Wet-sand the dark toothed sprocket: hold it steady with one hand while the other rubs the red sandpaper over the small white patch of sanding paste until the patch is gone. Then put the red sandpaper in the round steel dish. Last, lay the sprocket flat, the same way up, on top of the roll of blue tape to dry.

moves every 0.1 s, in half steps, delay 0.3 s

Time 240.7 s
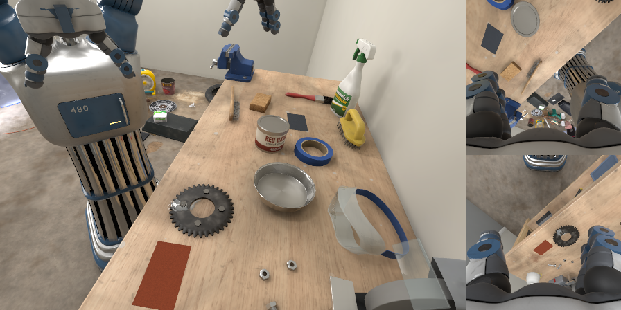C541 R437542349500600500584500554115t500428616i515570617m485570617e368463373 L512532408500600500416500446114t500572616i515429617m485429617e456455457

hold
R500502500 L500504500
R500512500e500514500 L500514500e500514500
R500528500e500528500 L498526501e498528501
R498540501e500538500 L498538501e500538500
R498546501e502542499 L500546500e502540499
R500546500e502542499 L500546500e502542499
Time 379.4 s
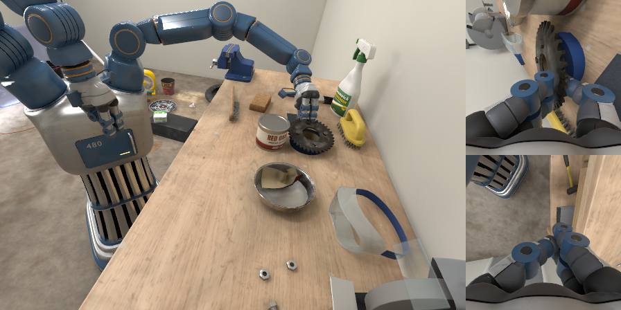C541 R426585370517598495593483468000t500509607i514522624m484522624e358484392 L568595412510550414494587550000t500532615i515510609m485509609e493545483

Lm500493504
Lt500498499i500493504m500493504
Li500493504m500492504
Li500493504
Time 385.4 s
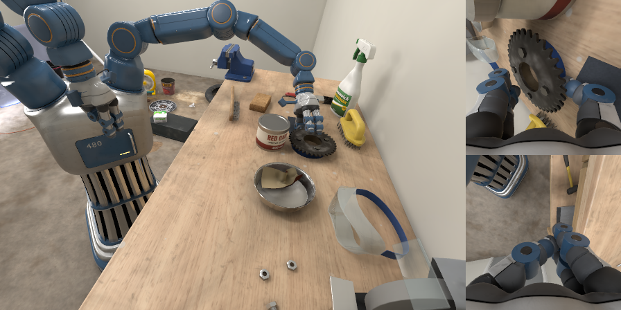C541 R426585370517598495593483468000t500509607i514522624m484522624e358484392 L567603406508571430491571570061t500532614i515443623m485453623e493542471

Ri499502500 Lm500506498
Lm500505498
hold
Lm500502499
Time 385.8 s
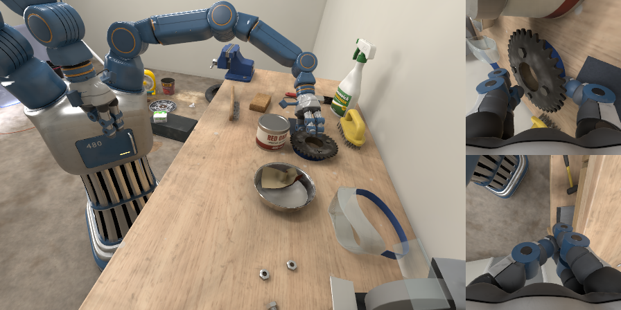C541 R426585370517598495593483468000t500509607i514522624m484522624e358484392 L567603404508571430491571570059t500532614i515443623m485458622e494543469

L500500503
L499500511
L501500523
L500500528
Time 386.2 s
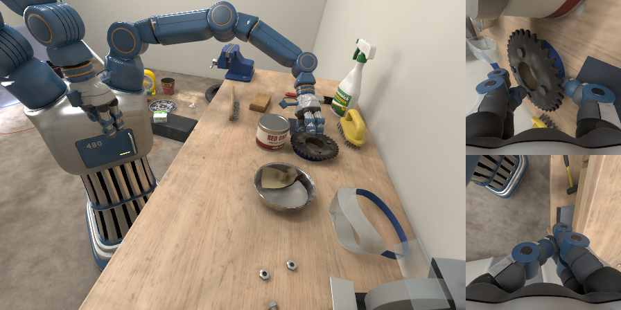C541 R426585370517598495593483468000t500509607i514522624m484522624e358484392 L567603404508571430491571570056t500532614i515442623m485463620e494543469

L502500530
L502500527
L501498526
L501484517
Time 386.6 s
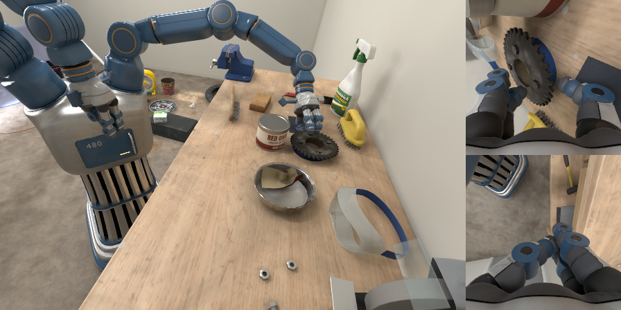C541 R426585370517598495593483468000t500509607i514522624m484522624e358484392 L567603408508571430491571570056t500531614i515442623m485464620e493542472

L501466507
L498454504i500496498m500499499
L498446507i500494498
L497432515m500499498
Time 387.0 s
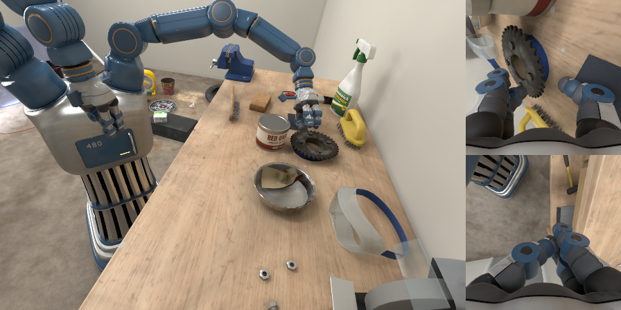C541 R426585370516598495593483468000t500509607i514522624m484522624e358484392 L568601413508571430491571570056t500532614i515442623m485464620e493541475

L497418524i500493497
L496412527i500496498m500499499
L496416527
Ri499502500 L497432521i500496499
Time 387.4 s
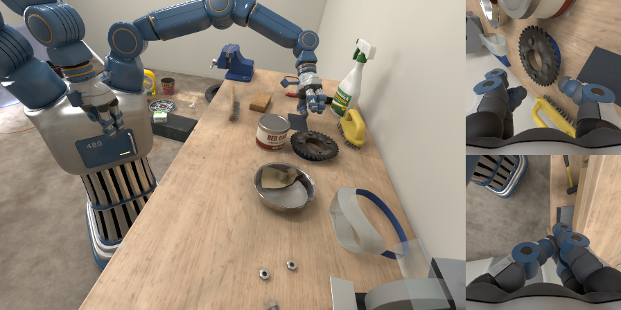C541 R426585370516598495593483468000t500509607i514522624m484522624e358484392 L568590415508571430491571570057t500532614i515440622m485463619e491534476

L499454514
L501476507
L500492503i500500499
Li500502500
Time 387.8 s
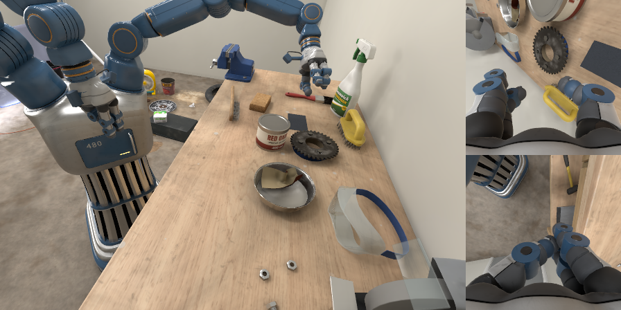C541 R426585370517598495593483468000t500509607i514522624m484522624e358484392 L567571421509571430491571570059t500532614i515437621m485463618e487526477

Li500504501
Li500506501
Li500507501
hold
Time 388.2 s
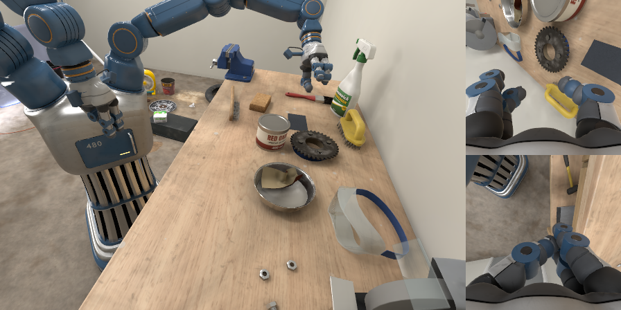C541 R426585370517598495593483468000t500509607i514522624m484522624e358484392 L567569421508571430491571570059t500532614i515437621m485463618e487525477

Li500506500
Li500506500
Li500506500
L500498500i500506500
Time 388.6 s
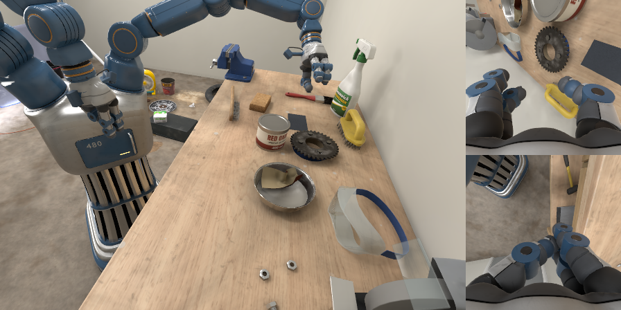C541 R426585370517598495593483468000t500509607i514522624m484522624e358484392 L567569421508571430491571570056t500532614i515444622m485463618e487525477

Li500506499
Li500505499
Li500505499
Li500505499
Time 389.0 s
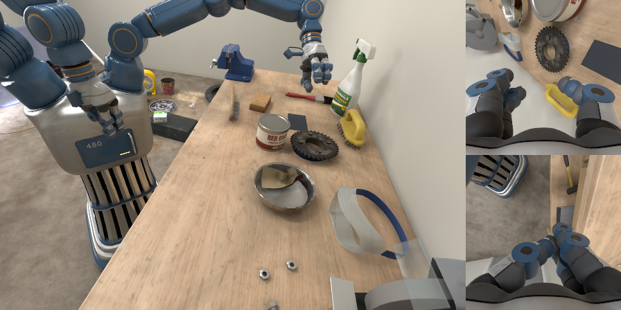C541 R426585370517598495593483468000t500509607i514522624m484522624e358484392 L567569421508571430491571570053t500532614i515449622m485463618e487525477

Li500505498
Li500505498
Ri499502500 Li500504498
Li500504498
